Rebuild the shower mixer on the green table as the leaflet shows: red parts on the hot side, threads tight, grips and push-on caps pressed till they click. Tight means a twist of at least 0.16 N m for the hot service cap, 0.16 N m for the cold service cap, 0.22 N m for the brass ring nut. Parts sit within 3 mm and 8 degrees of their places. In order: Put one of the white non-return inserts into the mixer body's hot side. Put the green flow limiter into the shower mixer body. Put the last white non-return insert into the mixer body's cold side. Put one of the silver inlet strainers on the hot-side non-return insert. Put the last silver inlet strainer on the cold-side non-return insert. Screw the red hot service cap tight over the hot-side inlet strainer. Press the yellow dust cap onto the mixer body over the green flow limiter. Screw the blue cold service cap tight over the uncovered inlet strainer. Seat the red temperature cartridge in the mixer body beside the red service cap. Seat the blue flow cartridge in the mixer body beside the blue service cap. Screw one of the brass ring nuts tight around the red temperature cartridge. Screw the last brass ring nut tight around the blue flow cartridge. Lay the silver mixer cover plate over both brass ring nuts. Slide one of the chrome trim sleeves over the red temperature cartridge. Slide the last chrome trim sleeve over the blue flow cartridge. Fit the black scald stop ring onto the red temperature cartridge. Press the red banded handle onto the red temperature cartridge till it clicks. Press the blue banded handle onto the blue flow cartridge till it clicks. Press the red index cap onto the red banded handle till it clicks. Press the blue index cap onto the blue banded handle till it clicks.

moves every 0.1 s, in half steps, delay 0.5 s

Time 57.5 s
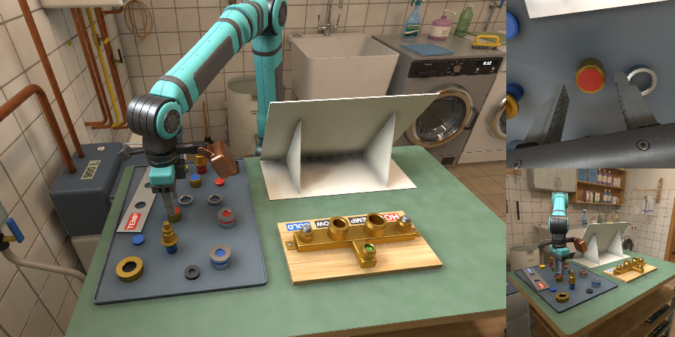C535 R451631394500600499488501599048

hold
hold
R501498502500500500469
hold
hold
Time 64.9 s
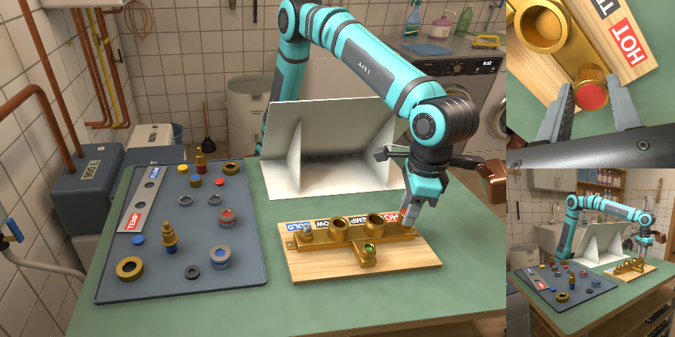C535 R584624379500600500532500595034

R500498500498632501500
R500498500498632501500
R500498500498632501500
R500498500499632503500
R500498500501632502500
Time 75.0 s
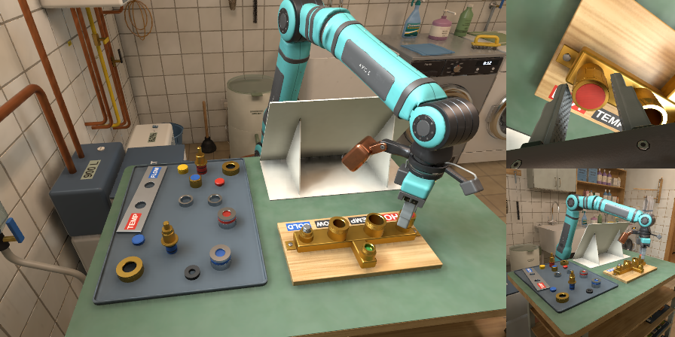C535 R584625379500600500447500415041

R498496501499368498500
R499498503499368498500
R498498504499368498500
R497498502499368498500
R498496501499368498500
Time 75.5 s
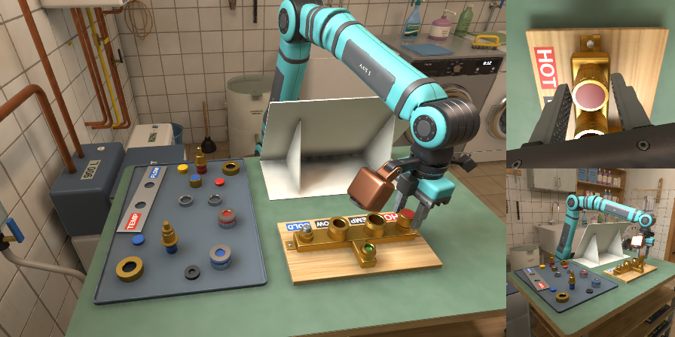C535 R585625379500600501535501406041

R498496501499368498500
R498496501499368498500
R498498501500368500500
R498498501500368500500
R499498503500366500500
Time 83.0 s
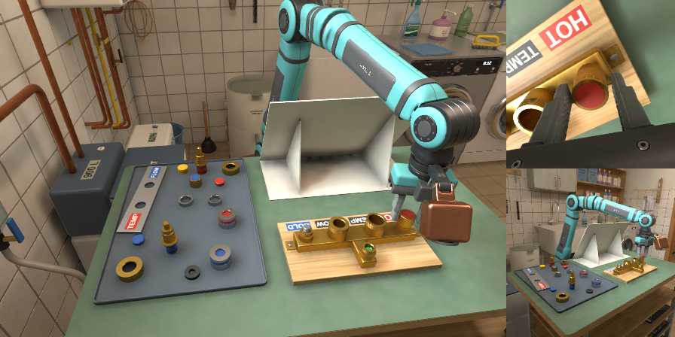C535 R585625379500600500600501493041

R498498501502368499500
R498498501502368499500
R498498501502368499500
R497496502500368500500
R498498501500368500500
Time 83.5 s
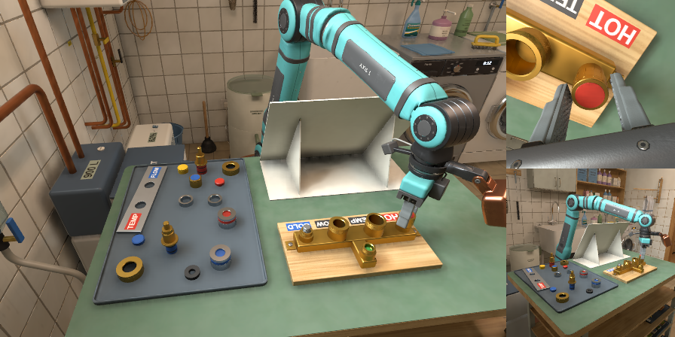C535 R585625379499600500558501581041

R499496503500368500500
R499498503502368499500
R498498501500366500500
R498498501501366502500
R498496501501388502500
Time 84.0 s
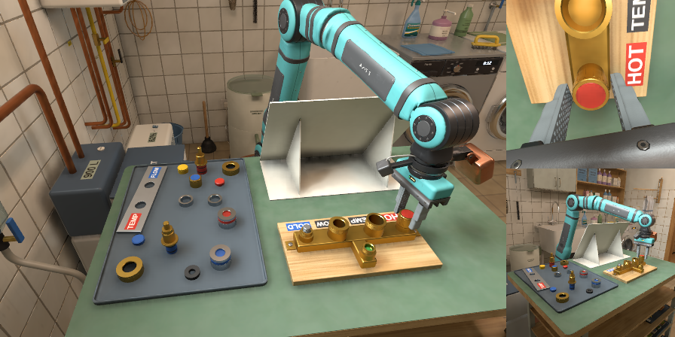C535 R585625379500600500461500592041

R499496503501432502500
R498498501500472500500
hold
hold
hold
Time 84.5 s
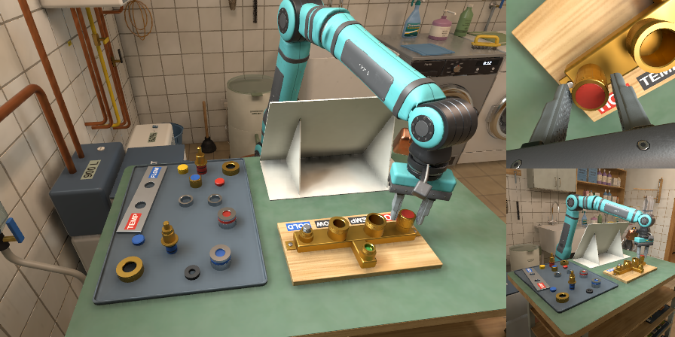C535 R584625379500600500401500514041

R499496503500502500483
R499496503500508500500
R499496503500546500500
R499496503500588500500
R499496503500622500500
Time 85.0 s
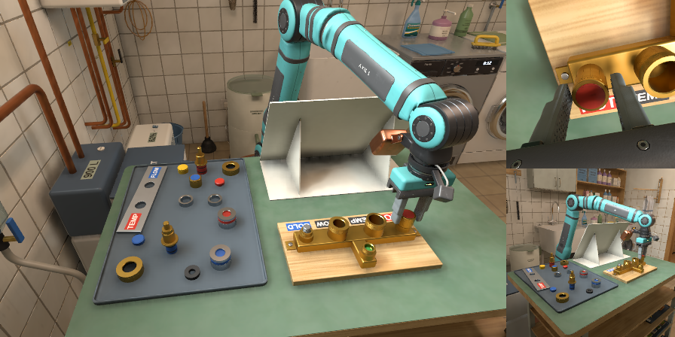C535 R584625379500600500401500484041

R499496503500632500500
R499496503500632500500
R499496503500632500500
R499496503500632500500
R499496503500632500500
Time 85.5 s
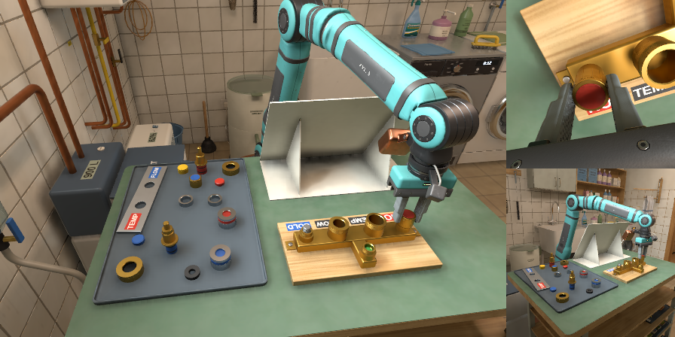C535 R585625379500600500400500507033

R499496503500632500500
R499496503500632500500
R498496501500632500500
R498496501500632500500
R498496501500634500500
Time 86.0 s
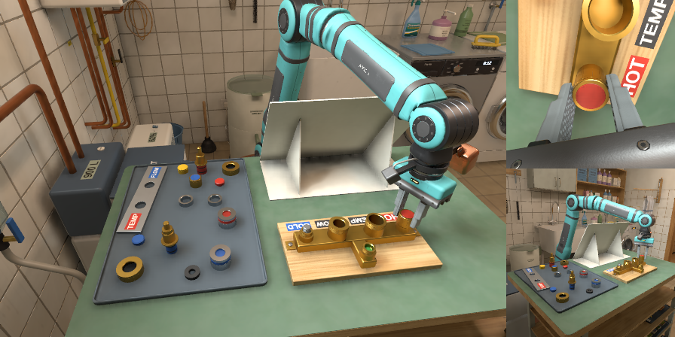C535 R584625379500600500454500589033

R499496503498634501500
R499496503498632501500
R498496501498632501500
R498496501500632500500
R498496501500632500500
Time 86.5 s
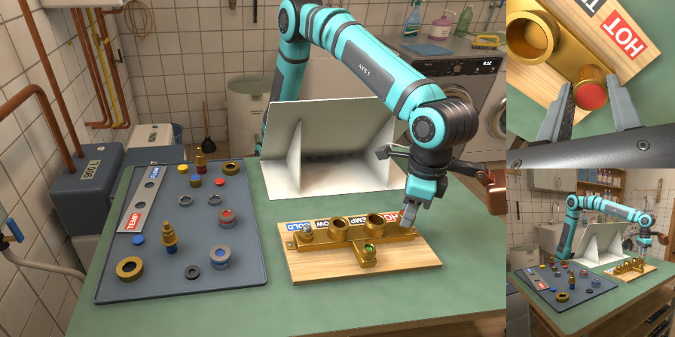C535 R584625379500600500551500586033

R498496501498632501500
R498496501500632500500
R498496501500634500500
R498496501500632500500
R498496501500632500500
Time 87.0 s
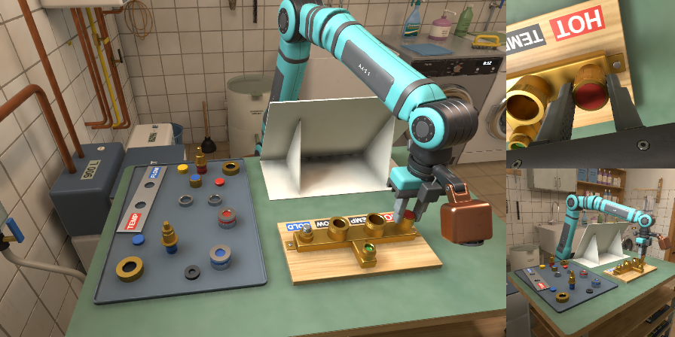C535 R585625379500600500600500501033

R498496501500632500500
R498496501500634500500
R498496501500632500500
R498496501500632500500
R498496501500632500500
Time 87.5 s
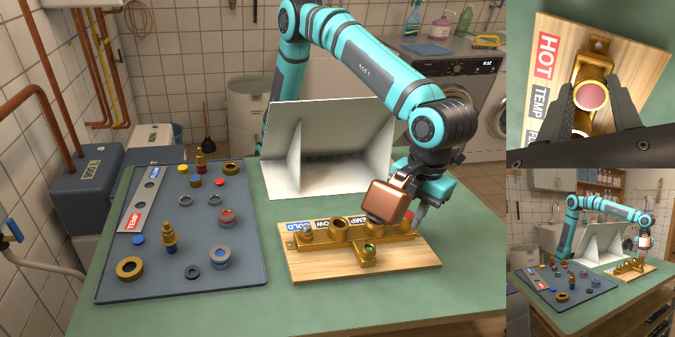C535 R585625379500600500562500421033

R498496501500612500500
R498496501500570500500
hold
hold
hold
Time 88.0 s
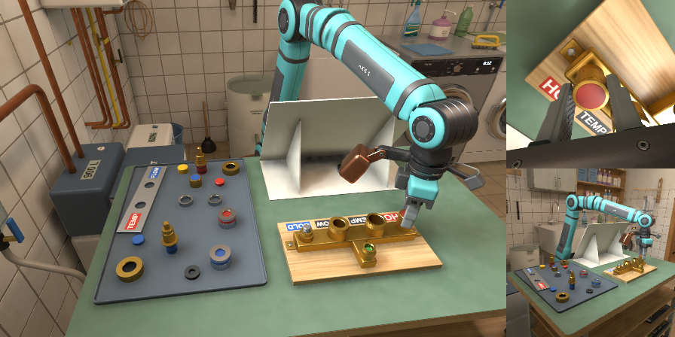C535 R585625379500600500456500410033

hold
hold
R499496503500500500510
R499496503500500500508
hold
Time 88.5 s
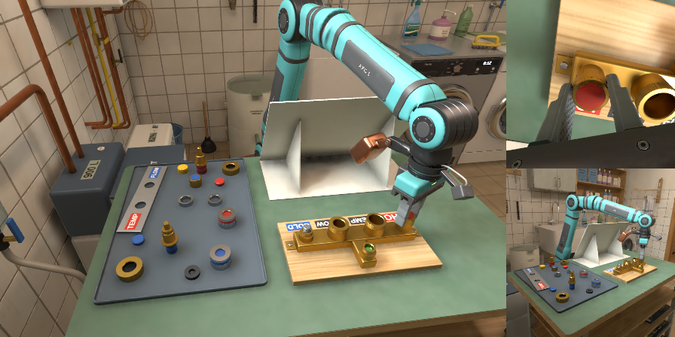C535 R585625379500600500418500443033

hold
R498498501500480500500
R498498501500438500500
R498498501500398500500
R498498501500374500500
R497498502500370500500
R497498502500368500500
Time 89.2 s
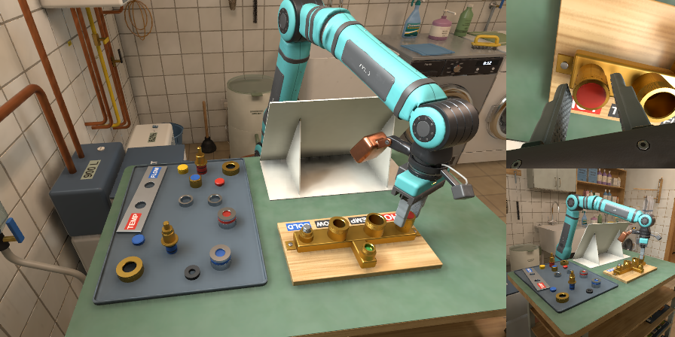C535 R585625379500600500418500443041

R499496503500368500500
R499496503500368500500
R499496503500370500500
R498498501499370498500
R498498501499374498500
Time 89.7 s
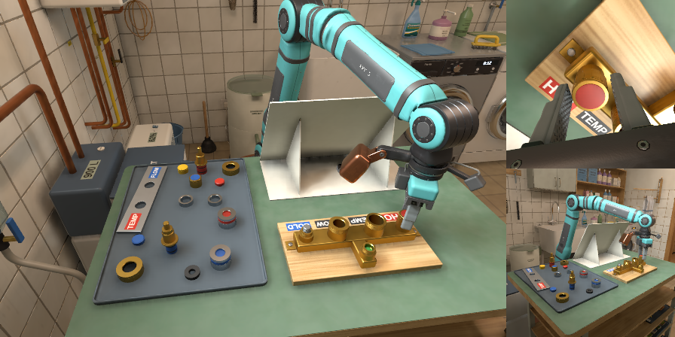C535 R585625379500600500474500403041

R498498501499410498500
R498498504497454499500
hold
hold
R500496500500500500500
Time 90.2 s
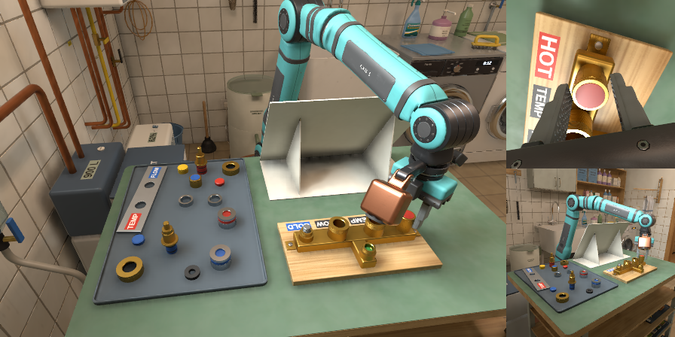C535 R585625379500600501568501427041

hold
hold
R498498501500500500483
hold
hold
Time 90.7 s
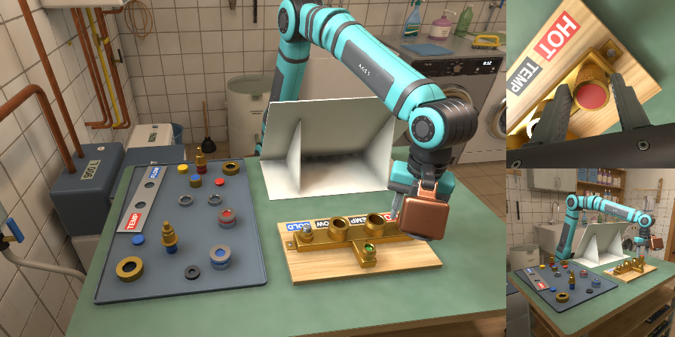C535 R584625379500600500591500459041

R498496501
R498496501500506500500
R498496501500540500500
R498498501500584500500
R498498501500618500500
